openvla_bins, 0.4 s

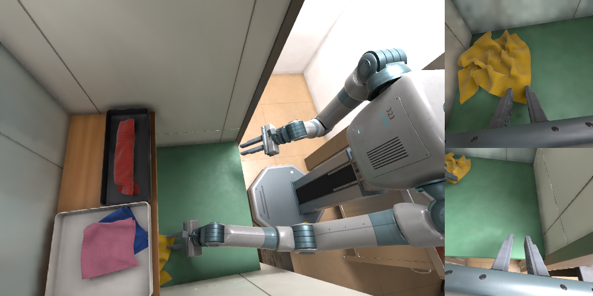R 98 8 1016, -75 30 59, -5 -92 40, 26. L -223 400 930, -75 34 56, -13 -92 38, 28. Base. Camera 1850, 12 -40 -91

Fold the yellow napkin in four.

128 128 128 128 128 128 51 128 129 130 128 128 128 40 128 128 128
